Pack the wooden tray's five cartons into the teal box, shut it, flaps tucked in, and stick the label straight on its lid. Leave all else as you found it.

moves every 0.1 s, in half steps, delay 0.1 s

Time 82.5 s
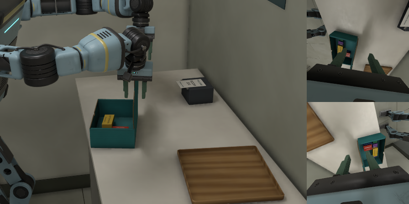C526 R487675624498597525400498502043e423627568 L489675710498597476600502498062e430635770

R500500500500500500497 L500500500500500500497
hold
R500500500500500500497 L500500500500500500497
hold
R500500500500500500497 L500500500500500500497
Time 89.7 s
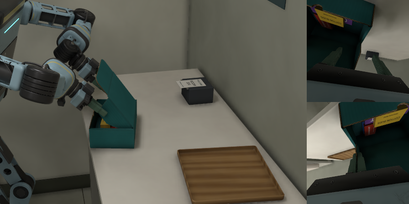C526 R461700640576565498504498600002e422640567 L458698695573569497499506600092e425656773

L460474525470508535500
L468482527466506541500e446466581
L476490527466504543500e440466577
L482492528464504542500e436472570
L486494529462500542500
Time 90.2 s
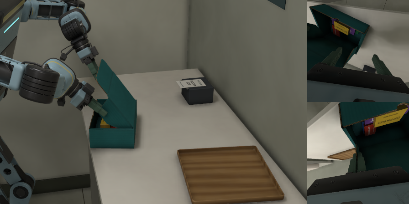C526 R461700640576565498504498600002e422640567 L450692701548584474498531595092e413649792

L492496531460496541500
L500496531457490538500
L508496531453482535500
L520496526451476528500
L532498521451472522500
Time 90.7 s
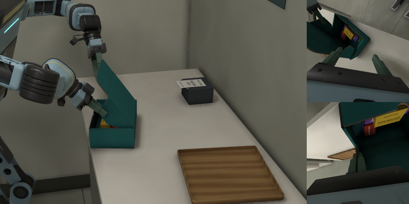C526 R461700640576565498504498600002e422640567 L448691709520579443476561576092e396646806

L536504512451476522500
L537506500450480526500
L531510485450484534500
L526514474452488539500
L522520456454488542500
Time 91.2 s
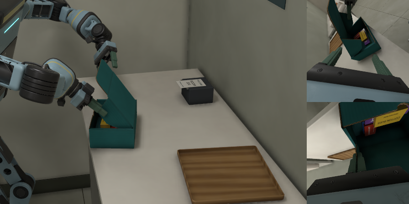C526 R461700640576565498504498600002e422640567 L458692710517548414442576530092e390652808

L521524437454488542500
L519526420464490536500e536564450
L520524410475492524500e541552447
L516518424486496513500
L507514448494498507500
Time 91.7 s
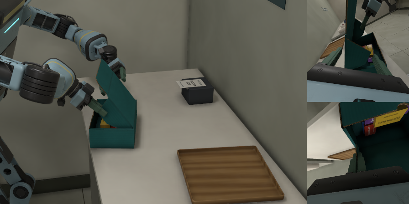C526 R461700640576565498504498600002e422640567 L464698691514522403419559502092e398669796

L505506474
hold
hold
R500502500499502502540 L500500500500500500475
R500502500499502502540
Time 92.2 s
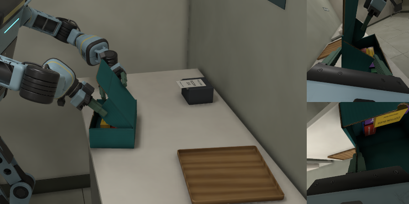C526 R461700640576565498504498600002e422640567 L465699686514521403418558500092e401672791

R502502501499500502540
R502500501500500500540
R501500498500500500540
R500500500500500500540
hold
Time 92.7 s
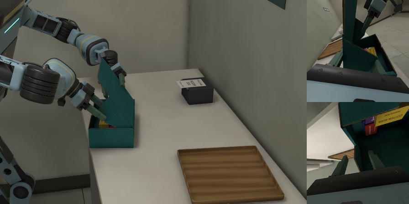C526 R461700640575566498505498600069e422640568 L465699686515521403418558500071e401672791

hold
hold
R492492500e500488500
R480478499498496501500
R467458500487488509500
